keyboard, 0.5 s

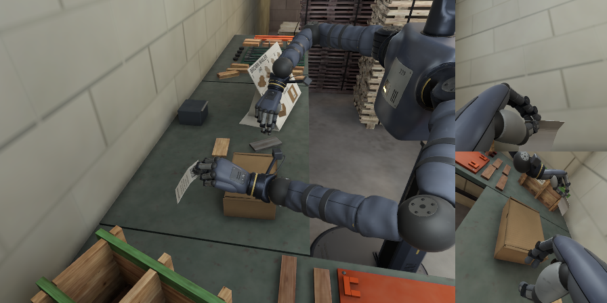R 132 571 947, -5 100 -8, -51 -9 -86, 31, tips 15 24 124, 24 70 125, 6 70 125, -10 40 66, -22 39 60. L -90 505 632, -79 40 46, 54 81 24, 0, tips 15 -41 123, 24 -51 124, 6 -54 125, -10 -43 56, -22 -42 51. Base. Camera 1528, -2 58 82, 100 4 0

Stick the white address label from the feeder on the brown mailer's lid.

R> a60 r2 s44 i3 q7 l1 x1 L> d96 f3 w59 i3 e16 l1 thumb 1 -3 -2 index -1 2 -1 middle 0 3 -1
